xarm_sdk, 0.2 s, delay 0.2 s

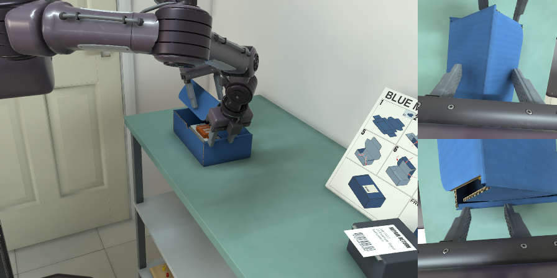R 544 -129 937, 0 43 -90, 100 0 0, 50. L 548 -21 1015, 14 -29 -95, -99 -5 -13, 76. Base. Camera 71 -1030 1470, 39 80 -46, 91 -42 4
right.set_servo_cartesian([543.9, -128.8, 937.0, 180.0, -25.7, 90.0])
right.set_gripper_position(387)
left.set_servo_cartesian([547.9, -21.4, 1015.1, -172.0, -17.2, -89.7])
left.set_gripper_position(583)
base.move(0.0, 0.0, 0.0)

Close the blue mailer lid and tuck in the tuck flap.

right.set_servo_cartesian([542.9, -129.3, 930.4, 180.1, -25.1, 90.0])
right.set_gripper_position(388)
left.set_servo_cartesian([551.7, -21.9, 983.0, -172.9, -16.7, -89.9])
left.set_gripper_position(580)
base.move(0.2, 0.0, 0.0)
